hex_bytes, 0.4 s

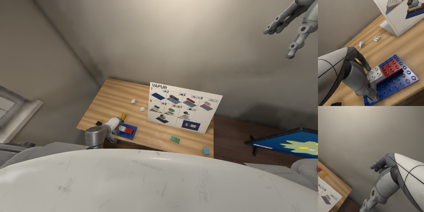R 360 190 327, 1 100 -1, 10 1 100, 104, tips 9 -10 133, 25 112 135, 7 113 135, -11 113 131. L -263 722 221, -1 100 -1, -26 -1 -97, 21, tips 15 -24 121, 18 -75 122, 7 -48 68, -11 -46 61. Base. Head 6 60. Camera 765, 0 88 48, 100 0 0

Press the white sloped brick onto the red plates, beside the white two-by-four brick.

800800800800800800000800800800800800800800800800800800800800800800800800800B9E7FF80680C7F47E080C80080F86080181C856800800800800800
